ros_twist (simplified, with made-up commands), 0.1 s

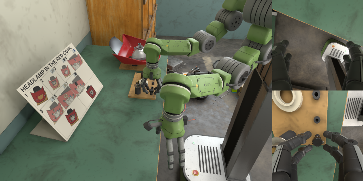R 468 75 32, 0 0 -100, -100 -1 0, 26, tips 19 -21 147, 18 21 146, -18 21 147, -18 -21 147. L 362 507 125, 0 0 -100, 36 -93 0, 126, tips 18 74 147, 18 -74 147, -18 -74 147, -18 74 147. Base. Camera 386 979 730, 14 -78 -61, -99 -17 -2

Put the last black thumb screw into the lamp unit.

right_twist: {linear: {x: -0.002, y: 0.000, z: -0.005}, angular: {x: 0.00, y: 0.00, z: 0.00}}
right_gripper: {position: 0.026}
right_thumb: {thumb_x: 0.000, thumb_y: 0.000, thumb_z: 0.000}
right_index: {index_x: 0.000, index_y: 0.000, index_z: 0.000}
right_middle: {middle_x: 0.000, middle_y: 0.000, middle_z: 0.000}
right_ring: {ring_x: 0.000, ring_y: 0.000, ring_z: 0.000}
left_twist: {linear: {x: 0.000, y: 0.000, z: 0.000}, angular: {x: 0.00, y: 0.00, z: 0.00}}
left_gripper: {position: 0.126}
left_thumb: {thumb_x: 0.000, thumb_y: 0.000, thumb_z: 0.000}
left_index: {index_x: 0.000, index_y: 0.000, index_z: 0.000}
left_middle: {middle_x: 0.000, middle_y: 0.000, middle_z: 0.000}
left_ring: {ring_x: 0.000, ring_y: 0.000, ring_z: 0.000}
cmd_vel: {linear: {x: 0.000, y: 0.000}, angular: {z: 0.00}}
